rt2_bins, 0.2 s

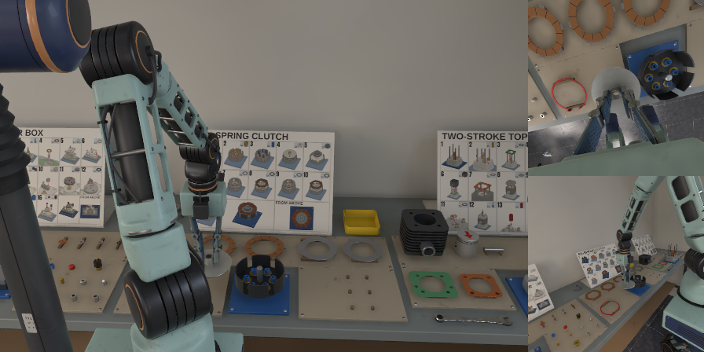R 398 12 115, 0 0 -100, 1 -100 0, 23. Base. Camera -544 -196 824, 88 7 -47, 7 -100 -2

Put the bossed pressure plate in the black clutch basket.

0 128 92 133 128 128 128 227 128 128 128
